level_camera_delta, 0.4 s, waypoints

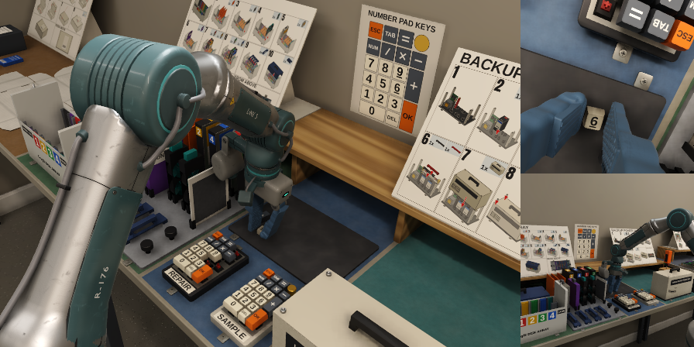R -8 671 790, -8 99 9, -74 -12 67, 21. Base. Camera 699, 0 57 82, 100 0 0

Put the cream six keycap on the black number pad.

R501510499500500500488 B500500500
